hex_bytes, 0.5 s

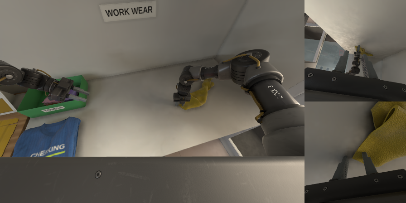R 209 656 415, 7 100 0, 100 -7 -2, 36. L -360 437 328, 79 61 0, 0 0 100, 34. Base. Head 0 56. Camera 670, 0 83 56, 100 0 0

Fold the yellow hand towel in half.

80183F7FD7D6806800C7F800800800800800800B02800800800800800
